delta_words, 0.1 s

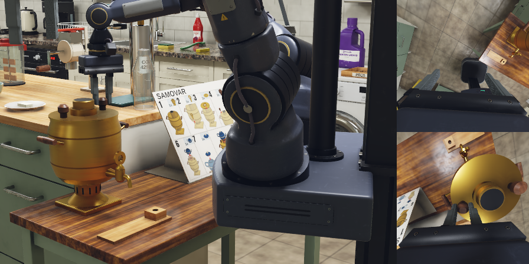R -261 286 1582, -1 100 0, -85 -1 -53, 27. L -288 75 1058, 0 100 0, 27 0 96, 110. Base. Camera 1289, 0 23 97, 100 0 0

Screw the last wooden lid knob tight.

R right 0 cw 27 close 27 L right 0
